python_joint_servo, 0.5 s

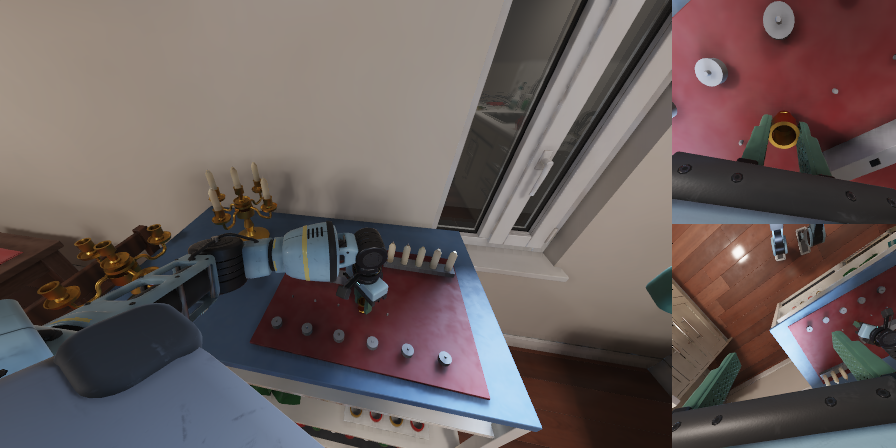R joints 139 34 -67 109 128 -115 89, 335 -147 480, 0 0 -100, 0 100 0, 110. L joints 84 31 -74 89 66 -90 27, 522 163 40, 1 -1 -100, 45 89 0, 30. Torso joints 447. Base. Head 30 36. Camera 166 44 586, 70 40 -59, 50 -87 0
right.servo_j([2.432, 0.595, -1.166, 1.899, 2.225, -2.015, 1.545])
right.gripper.move(0.110)
left.servo_j([1.458, 0.540, -1.287, 1.549, 1.149, -1.563, 0.479])
left.gripper.move(0.030)
torso.move(0.447)
base.move(0.000, 0.000, 0.000)
head.move(0.525, 0.635)

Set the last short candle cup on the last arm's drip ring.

left.servo_j([1.484, 0.555, -1.264, 1.588, 1.175, -1.609, 0.493])
left.gripper.move(0.000)
